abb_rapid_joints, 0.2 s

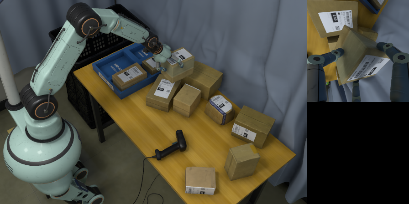R joints 2 31 98 -4 14 5, 647 -24 290, 53 -3 -85, 85 -4 53, 95, tips 0 -45 147, 56 24 147, -56 24 147. Torso joints 306. Base. Camera -182 -999 1467, 39 53 -76, 80 -60 -1
MoveAbsJ [1.7,30.6,97.7,-3.6,14.0,4.6], vmax, fine, tool0;
g_MoveTo 94.6;
Set_thumb [0.0,-44.8,146.8];
Set_index [55.9,23.8,147.2];
Set_middle [-55.6,23.8,147.3];
Set_torso [306.1];
Set_base [0.0,0.0,0.0];

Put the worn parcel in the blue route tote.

MoveAbsJ [-3.9,31.9,96.1,-15.8,14.5,20.6], vmax, fine, tool0;
g_MoveTo 79.9;
Set_thumb [0.0,-41.7,146.5];
Set_index [28.8,19.8,146.2];
Set_middle [-28.8,19.5,146.2];
Set_base [-0.2,0.0,0.0];
